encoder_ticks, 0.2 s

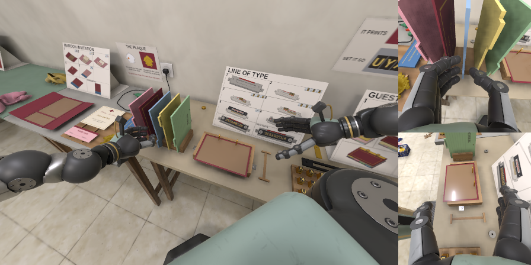R joints 84 142 -77 136 -47 44 153, 284 -422 175, 58 54 -61, 68 -73 0, 126, tips 0 -75 145, 23 74 147, 0 74 147, -23 74 147. L joints 92 48 -99 132 -25 -34 -165, 532 -17 140, 61 -64 -47, -73 -68 -1, 15, tips 0 18 145, 23 -15 146, 0 -15 146, -23 -16 146. Torso joints 605. Base. Head -26 46. Camera 124 -36 533, 62 -30 -72, -44 -90 0
3003,3663,1167,3592,1513,2545,3792,126,0,-75,145,23,74,147,0,74,147,-23,74,147,3092,2595,926,3552,1759,1656,167,15,0,18,145,23,-15,146,0,-15,146,-23,-16,146,605,0,0,2048,1752,2574

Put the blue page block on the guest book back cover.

3003,3664,1166,3594,1513,2544,3792,126,0,-75,145,23,74,147,0,74,147,-23,74,147,3090,2595,925,3551,1760,1655,165,16,0,18,145,23,-16,147,0,-16,147,-23,-16,147,606,0,0,2048,1754,2575
